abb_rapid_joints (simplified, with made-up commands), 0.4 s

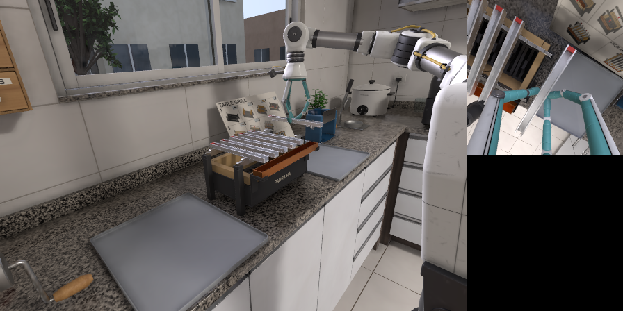R joints 115 47 -100 77 -75 99 -68, 586 -257 208, -1 4 -100, 14 -99 -4, 13, tips 0 -19 198, 5 8 196, -6 8 196. Torso joints 339. Base. Camera -21 456 421, 77 -54 -35, -59 -80 -7
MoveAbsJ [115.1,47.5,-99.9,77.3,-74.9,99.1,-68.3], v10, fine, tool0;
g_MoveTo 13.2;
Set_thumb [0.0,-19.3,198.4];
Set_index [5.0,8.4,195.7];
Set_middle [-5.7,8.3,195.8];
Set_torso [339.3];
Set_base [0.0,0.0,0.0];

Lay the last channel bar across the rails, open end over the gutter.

MoveAbsJ [114.2,41.9,-98.8,80.6,-73.0,96.9,-59.4], v200, fine, tool0;
g_MoveTo 0.0;
Set_thumb [0.0,-3.2,193.4];
Set_index [-2.5,-1.7,191.8];
Set_middle [2.2,-1.6,191.6];
Set_base [0.0,-0.2,0.0];
